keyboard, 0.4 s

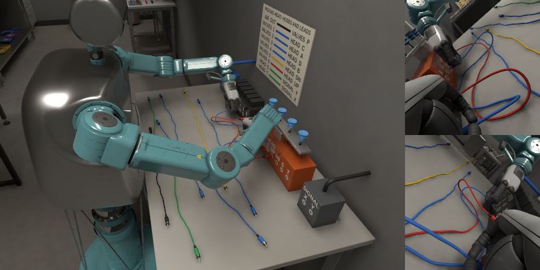R 180 679 874, 0 100 10, -18 -9 98, 0, tips 18 38 106, 19 52 108, 6 45 63. L 127 680 1081, 0 100 -10, -35 9 93, 0, tips 17 -37 106, 19 -53 109, 6 -44 66. Base. Camera 716, 0 60 80, 100 0 0

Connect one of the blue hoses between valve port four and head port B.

R> d7 w2 L> d7 w2 thumb 0 -2 -1 index 0 2 -1 middle 0 -1 -2
